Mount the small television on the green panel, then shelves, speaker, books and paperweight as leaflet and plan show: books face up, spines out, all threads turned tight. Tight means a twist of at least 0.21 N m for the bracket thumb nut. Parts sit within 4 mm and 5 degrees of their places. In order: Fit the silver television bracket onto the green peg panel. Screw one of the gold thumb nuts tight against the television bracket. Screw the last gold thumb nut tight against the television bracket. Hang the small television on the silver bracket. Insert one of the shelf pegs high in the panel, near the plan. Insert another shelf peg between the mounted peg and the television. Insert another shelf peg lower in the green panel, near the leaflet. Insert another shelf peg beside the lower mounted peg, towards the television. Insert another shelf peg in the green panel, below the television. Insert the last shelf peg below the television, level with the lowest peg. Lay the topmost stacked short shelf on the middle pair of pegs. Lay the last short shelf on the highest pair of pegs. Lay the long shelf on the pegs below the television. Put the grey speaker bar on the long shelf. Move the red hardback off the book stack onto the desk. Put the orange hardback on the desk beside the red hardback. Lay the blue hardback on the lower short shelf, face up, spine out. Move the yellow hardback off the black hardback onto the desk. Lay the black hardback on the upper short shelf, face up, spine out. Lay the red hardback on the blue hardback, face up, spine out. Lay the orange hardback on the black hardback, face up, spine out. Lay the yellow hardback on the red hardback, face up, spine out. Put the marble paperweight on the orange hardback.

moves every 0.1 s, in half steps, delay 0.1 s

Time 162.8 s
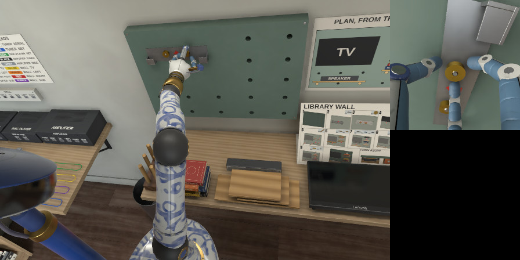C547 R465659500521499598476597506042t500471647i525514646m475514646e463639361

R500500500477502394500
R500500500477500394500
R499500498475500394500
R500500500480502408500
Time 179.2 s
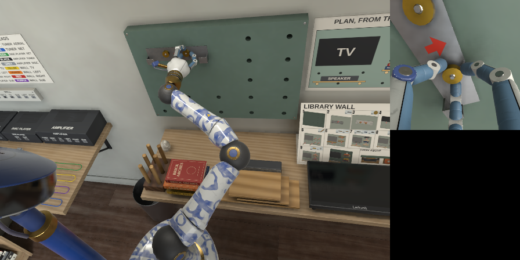C547 R464659501521500598577438484028t500478647i512511645m476515647e503683382

Ri510503501m496501499
Rt500499500i506501501m500499500
R502502499496500487500m503498500
R504508501491500467500
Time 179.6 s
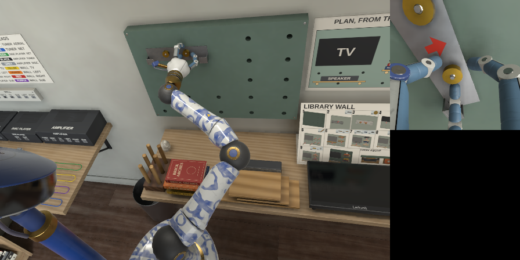C547 R464659501520500598576437484044t500471647i524514646m472516647e503683382

R504510501487500443500
R502506499484500421500
R502502499480500408500m501500500
R503500501479500404500e473434469
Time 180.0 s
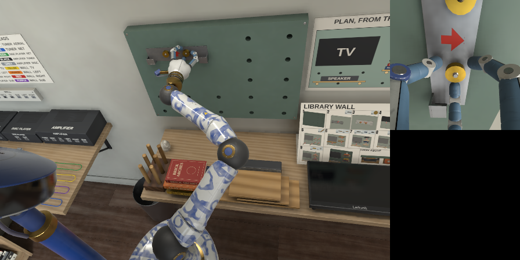C547 R465660501521500598538408492042t500471647i524514647m474515647e502675377

R503500501478500402500
R503500501478500402500
R504500501479502404500t500499500
R504502501479502404500
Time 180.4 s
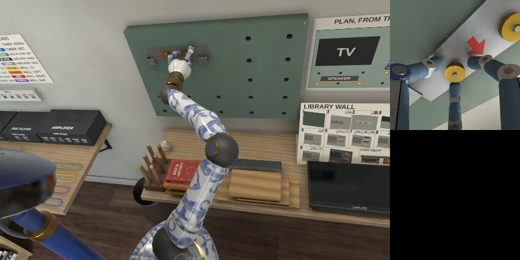C547 R465660501521500598465406507041t500472647i524515647m475515647e495660370

R503500501479500412500i501500500
R503500501483500430500e464468487
R503500501489500453500
R501500502495500478500i502500501
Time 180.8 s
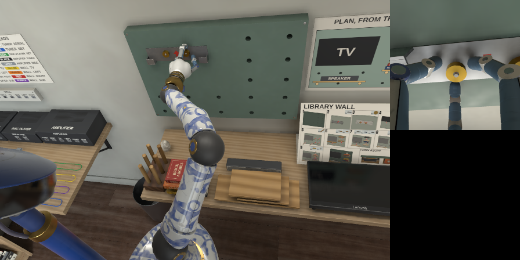C547 R465660501521500598419444517042t500471647i524515646m475515647e485650366

R501500502
Ri502500501
hold
Rt500505500i497497500m504497500
Ri496497500
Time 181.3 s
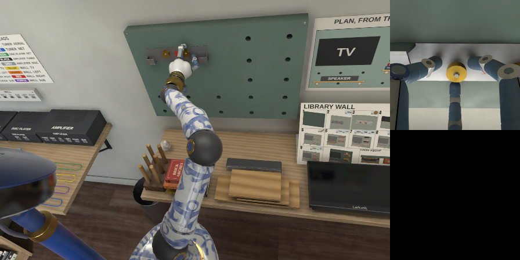C547 R465660501521500598416449518042t500471647i524515646m475515647e484649365

Rt500505500m504497500
Rt500505500i496498500m501500500
Rt500505500i496498500
Rt500505500i496498500
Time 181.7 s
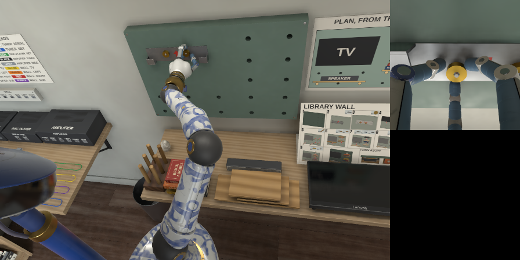C547 R465660501521500598416449518032t500478647i520512646m477513647e484649365

Rt500505500i496498500
Rt500505500i501500500
Rt500501500i499499500m503498499
Rt500510495i487492493m516491493
Rt500519489i474485484m528483484
Rt500526483i467481475m536479475
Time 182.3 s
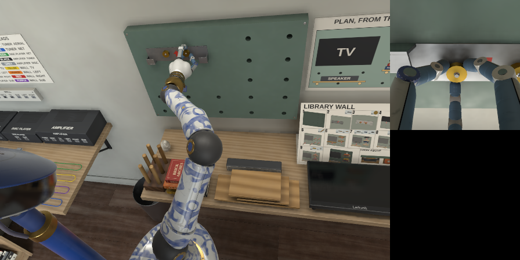C547 R465660501521500598416449518028t500483647i518511646m477514647e484649365

R499502503499500504500t500525484i468483476
R498504501502500512500t500524485i468484477
R498504501503500520500m535479476
R498504501502500525500
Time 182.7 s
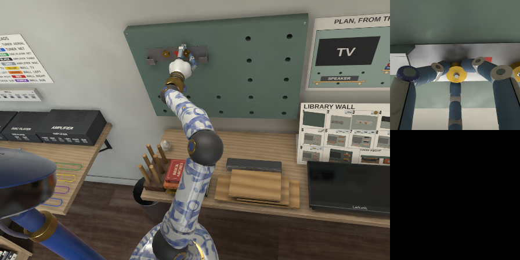C547 R465660501521499598418445517025t500484645i517509645m477515647e485650366

R498504501503500528500
R498504501504500530500i467487478m533475476
R498504501502500525500t500523486i466489478m533472475
R498504501500500519500
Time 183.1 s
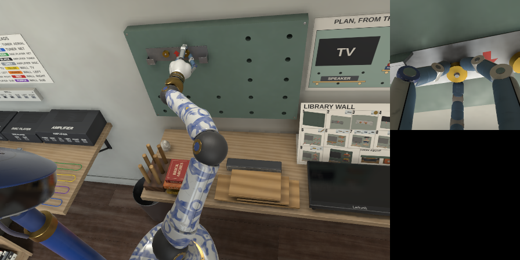C547 R466660501522499598430430515026t500485645i519506645m479519647e488652367

R498504501501498515500i464491477m530469475
R500500500500500500500i464493477m529468475
Ri464494477m529466475
Rm529466473
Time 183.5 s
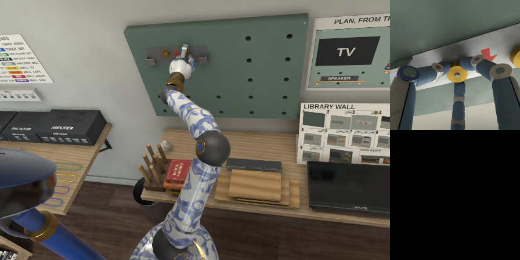C547 R466660501522498598434426513026t500485645i519505645m480520647e489653367

Ri464495478m529466474
hold
R500500500t500521488i466493479m529469475
Rt500510495i485495493m515487492
Rt500499500i500500501m499500500
Ri501501500m499500500
Rt500498500i501501500m498501500
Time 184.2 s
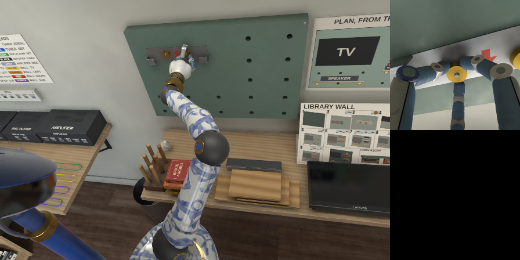C547 R465660501522499598433427514028t500483646i519506646m479520647e488653367

Rt500498500i501501500m497501500
Rt500496500i503502500m496502500
Rt500491501i506507501m494500500
Rt500491501i506509501m496497500
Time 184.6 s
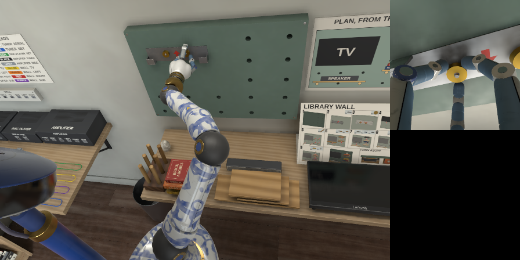C547 R466660501522499598434426514034t500480646i521507646m476521647e488653367

Ri506509501m499495500
Rt500497500i505508500m502495499
Rt500498500i504506501
Ri502504501
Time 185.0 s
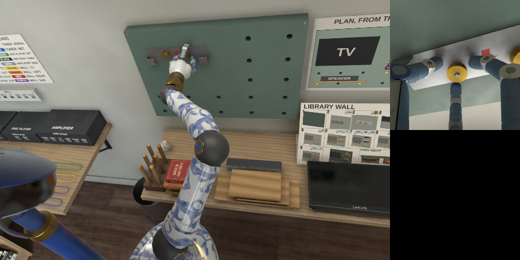C547 R466660501522499598434426514044t500472646i527516646m474516647e488653367

Ri504504501m500499500
Rt500504499i497498500m504496499
Rt500508498i492495498m509494497
R497500484t500505498i494495498m506496497
R491500461t500496500i501499500m497501500
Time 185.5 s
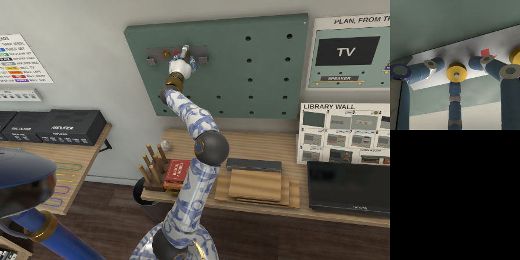C547 R465660501522499598434426514034t500476645i523515645m479512645e488653367

R486492439t500488502i508504502m491506502
R484484427t500488502i509505502m489507502
R486490427
R486500433
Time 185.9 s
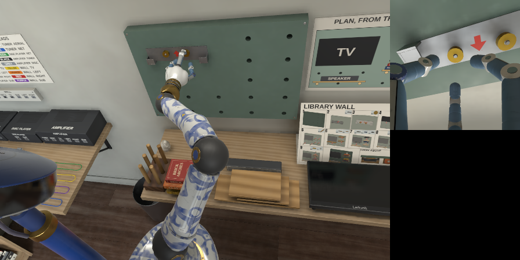C547 R462658487522499598434426514052t500466647i529517647m471517646e488647357

R488508445
R489510455
R492508471
hold
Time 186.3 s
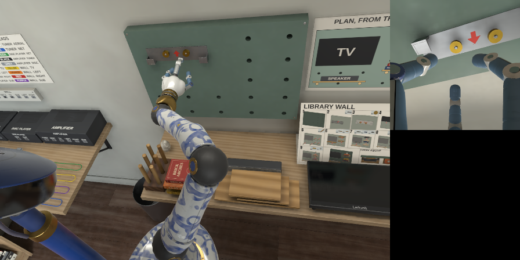C547 R460660476522499598434426514056t500464647i531518647m469518646e487643347

hold
hold
B500495500
B499485500
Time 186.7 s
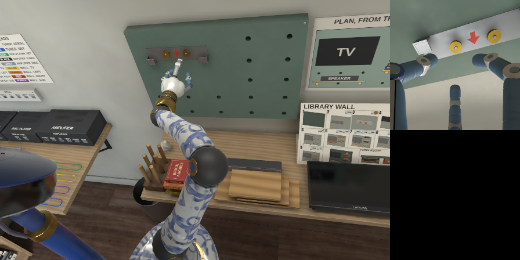C547 R460660475522499598434426514056t500464647i531518647m469518646e487643346

B498473500
B498463500
B498457500
B498457500
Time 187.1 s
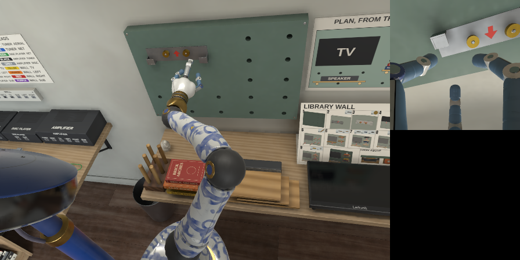C547 R472660472522499598434426514056t500464647i531518647m469518646e497643343

B498461500
B498470500
B499482500
hold
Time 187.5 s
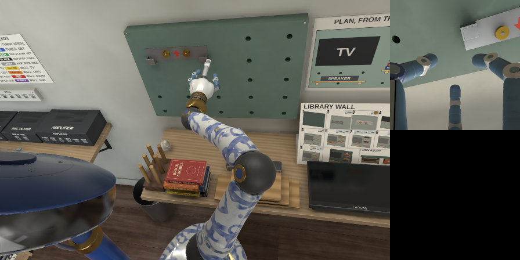C547 R487660467522499598434426514056t500464647i531518647m469518646e513643339

R496500501
hold
hold
hold
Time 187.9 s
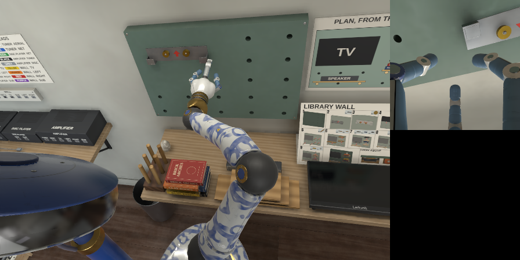C547 R488660467522499598434426514056t500464647i531518647m469518646e515643338

hold
R500502500
R500508500e500510500
R500520500e500520500
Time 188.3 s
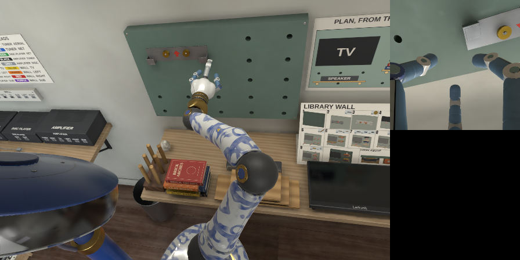C547 R488660467522499598434426514056t500464647i531518647m469518646e515643338

R500530500e499532498
R500538500e500540500
R500546500e503544501
R500552500e504544505
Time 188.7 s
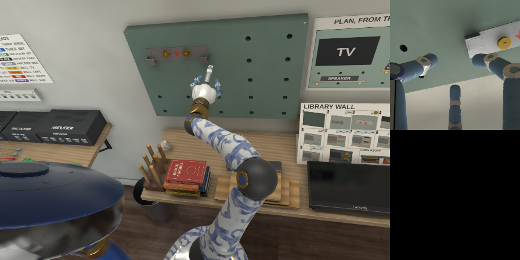C547 R488668467522499598434426514056t500464647i531518647m469518646e515649338

R500548500e503542503
R500542500e500540500
R500540500e500540500
R500538500e499540498
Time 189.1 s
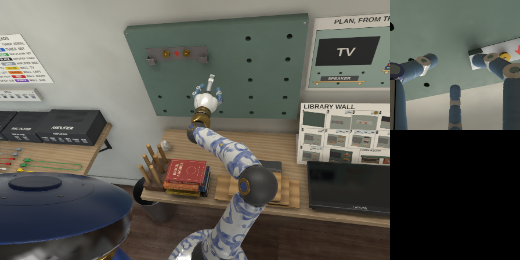C547 R487678467522499598434426514056t500464647i531518647m469518646e515659339

R500538500e499540498
R500538500e499540498
R500540500e500540500
R500542500e502542499
